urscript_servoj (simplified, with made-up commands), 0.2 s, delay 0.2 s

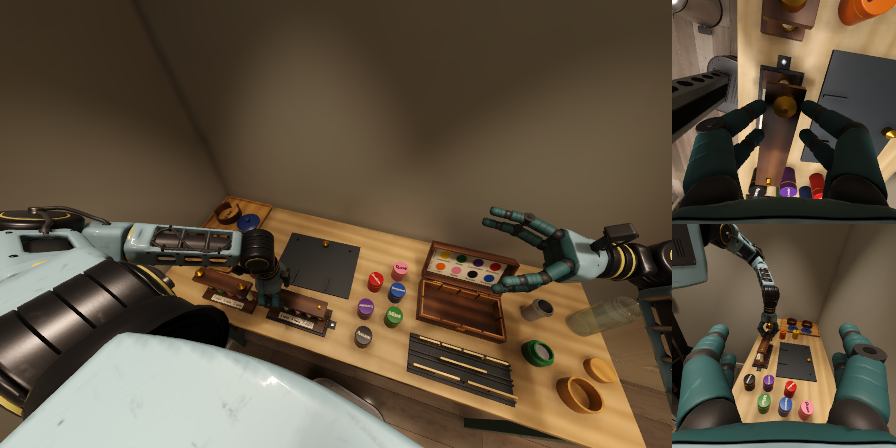R joints 33 38 -23 89 129 -89 9, 446 -112 410, -26 96 -12, 95 28 15, 112, tips 19 -66 131, 19 66 131, -19 66 131, -19 -66 131. L joints -13 79 -29 133 51 -70 -107, 272 303 126, 0 2 -100, 93 36 1, 35, tips 18 25 131, 19 -26 131, -19 -31 131, -19 26 131. Torso joints 912. Base. Camera 121 36 747, 56 30 -78, 47 -88 0
right: servoj([0.5750, 0.6652, -0.3982, 1.5563, 2.2429, -1.5581, 0.1492])
right: rq_move(0)
right: set_thumb([0.019, -0.066, 0.131])
right: set_index([0.019, 0.066, 0.131])
right: set_middle([-0.019, 0.066, 0.131])
right: set_ring([-0.019, -0.066, 0.131])
left: servoj([-0.2253, 1.3852, -0.5023, 2.3191, 0.8831, -1.2152, -1.8664])
left: rq_move(176)
left: set_thumb([0.018, 0.025, 0.131])
left: set_index([0.019, -0.026, 0.131])
left: set_middle([-0.019, -0.031, 0.131])
left: set_ring([-0.019, 0.026, 0.131])
set_torso([0.912])
set_base([0.000, 0.000, 0.0000])

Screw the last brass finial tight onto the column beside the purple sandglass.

left: servoj([-0.1957, 1.5005, -0.4250, 2.3928, 1.0280, -1.2332, -1.6980])
left: rq_move(178)
left: set_index([0.019, -0.025, 0.132])
left: set_middle([-0.019, -0.026, 0.131])
set_base([0.000, 0.000, -0.0002])
